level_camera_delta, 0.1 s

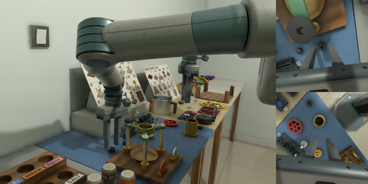R 237 258 1037, 1 100 0, 18 0 -98, 32. L -84 414 852, 0 100 -1, -64 0 -77, 42. Base. Camera 449, 1 22 98, 100 -5 0

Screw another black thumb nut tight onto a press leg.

R500500500 L500519500500500500500 B500500500
